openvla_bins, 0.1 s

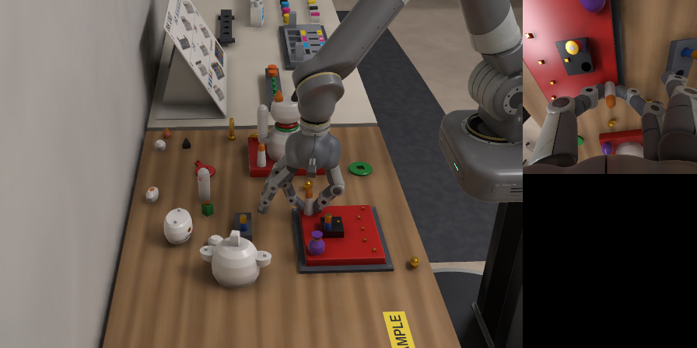R 101 60 1470, -2 83 55, -99 -10 11, 14, tips 0 -20 175, 30 94 176, 0 18 178, -30 95 176. Base. Camera 904, 0 -84 -54

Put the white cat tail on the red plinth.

128 131 130 128 128 128 0 128 130 127 128 130 127 128 125 127 128 129 128 128 128 128
